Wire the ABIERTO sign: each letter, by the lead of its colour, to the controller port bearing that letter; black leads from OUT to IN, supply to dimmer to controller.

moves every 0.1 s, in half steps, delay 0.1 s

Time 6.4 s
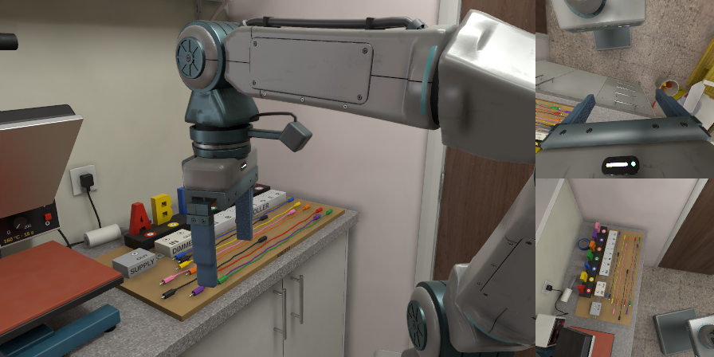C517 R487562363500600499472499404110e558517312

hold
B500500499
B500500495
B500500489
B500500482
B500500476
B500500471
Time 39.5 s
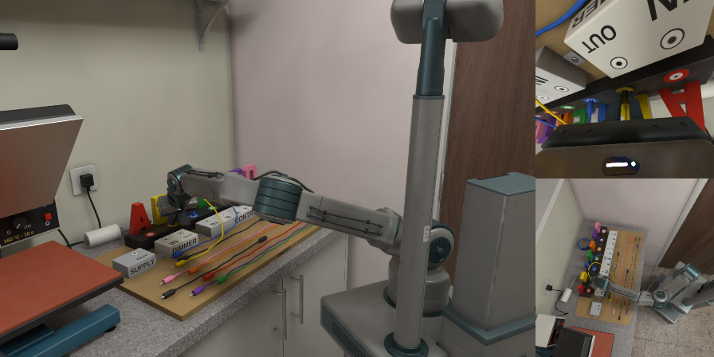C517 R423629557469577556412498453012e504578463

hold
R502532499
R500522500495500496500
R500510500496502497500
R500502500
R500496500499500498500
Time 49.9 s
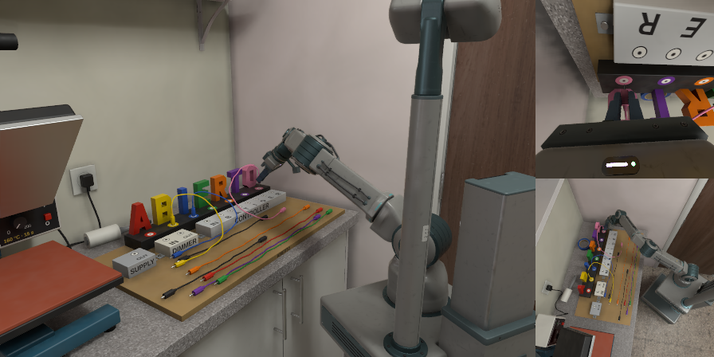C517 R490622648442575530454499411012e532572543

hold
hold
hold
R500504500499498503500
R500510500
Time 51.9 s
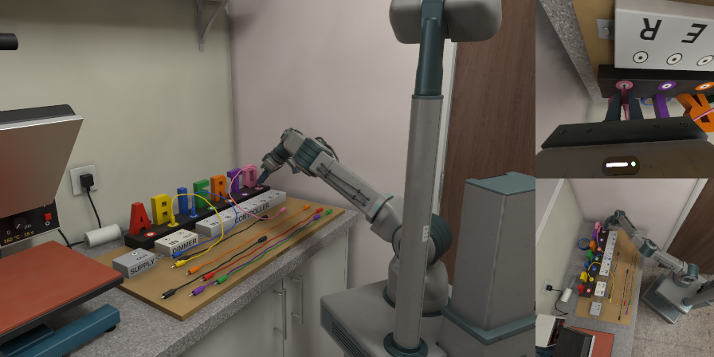C517 R490625648444578528455499411012e532574544

R500520500
hold
hold
R500508500500500504500
R502498499504500512500
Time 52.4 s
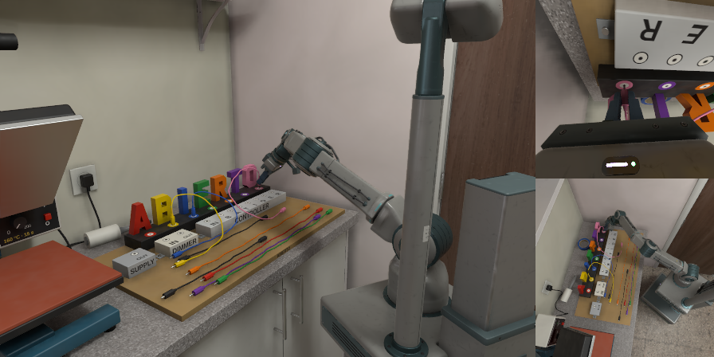C517 R490625648443577528455499411012e532574544

R498496501
R496494502
R496498502
R499502503
R500504500501500502500
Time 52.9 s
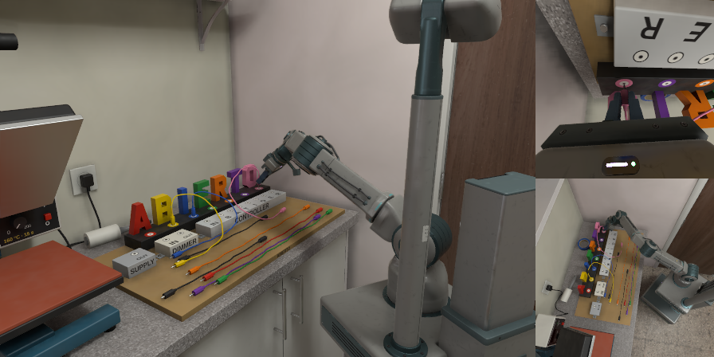C517 R490624648440574529455499411012e532573543

R500508500
R500512500
R500516500
R500512500
hold
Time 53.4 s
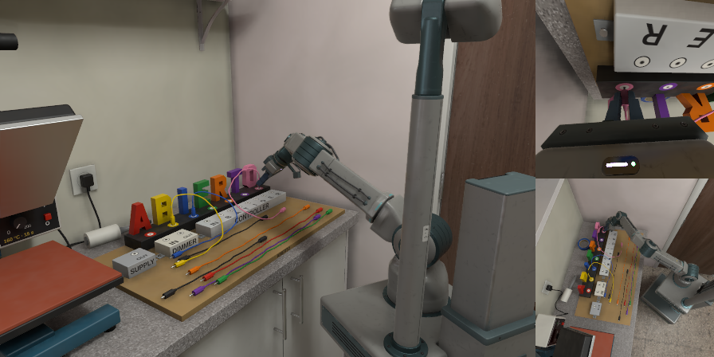C517 R490626648439573530455499411012e532573543

R500504500
hold
R500506500
R500512500499500498500
R500522500498500496500
R500528500
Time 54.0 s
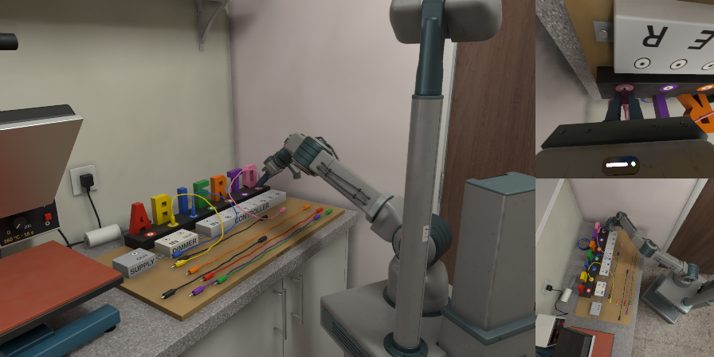C517 R490627648439573530455499411012e532574543

R500534500497500495500
R500534500
R500538500495500494500
hold
R500536500
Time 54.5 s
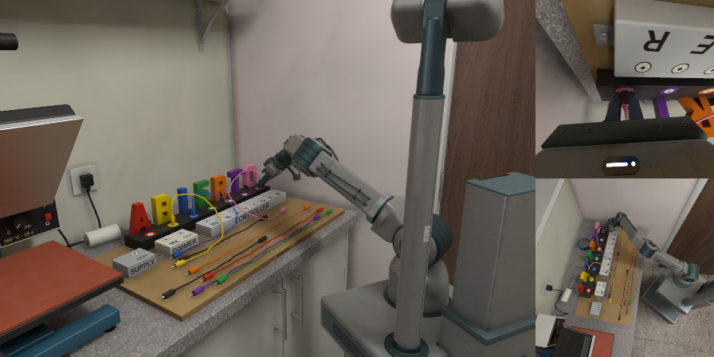C517 R490628648439573531455500411012e531575543

R500526500495500496500
R500514500496500497500
R500506500497500499500
R500500500
R500498500
hold
